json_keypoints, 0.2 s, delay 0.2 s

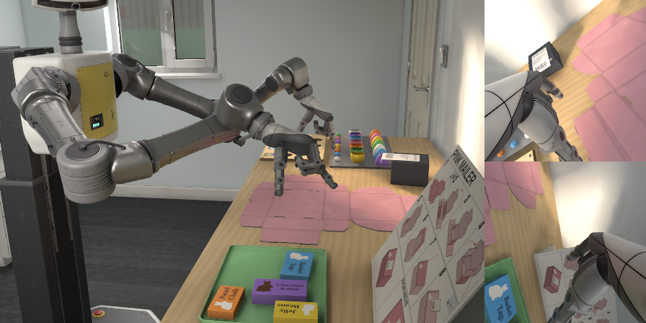R 765 -365 1009, 30 -56 -77, 91 40 6, 73, tips 9 -10 133, 17 110 135, 7 47 80, -11 43 72. L 751 200 968, -17 0 -98, -98 0 17, 74, tips 9 10 133, 17 -112 134, 7 -47 80, -11 -44 71. Base. Camera 834 -1344 1347, -20 94 -28, 98 20 -3
{"right": {"points": [729.1, -297.8, 1101.1, 722.9, -384.0, 1005.8, 807.4, -346.6, 1011.5], "thumb": [8.7, -10.2, 133.0], "index": [16.7, 110.4, 134.9], "middle": [6.6, 46.9, 80.5], "ring": [-11.0, 43.3, 71.6]}, "left": {"points": [772.1, 199.8, 1086.2, 705.1, 199.9, 976.2, 797.2, 199.7, 959.9], "thumb": [8.7, 10.1, 133.0], "index": [16.9, -112.3, 134.1], "middle": [6.8, -46.9, 80.0], "ring": [-10.6, -43.7, 71.2]}, "base": [0.0, 0.0, 0.000]}

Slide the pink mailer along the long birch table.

{"right": {"points": [764.5, -266.2, 1090.9, 711.8, -290.8, 976.2, 803.8, -281.4, 969.4], "thumb": [8.8, -9.9, 133.1], "index": [16.6, 112.3, 134.8], "middle": [6.2, 46.4, 80.9], "ring": [-10.9, 43.3, 72.1]}, "left": {"points": [772.2, 200.1, 1086.2, 705.0, 200.2, 976.3, 797.4, 200.0, 959.9], "thumb": [8.8, 9.9, 133.1], "index": [17.4, -112.5, 134.8], "ring": [-10.6, -43.7, 71.1]}, "base": [0.1, 0.2, 0.000]}
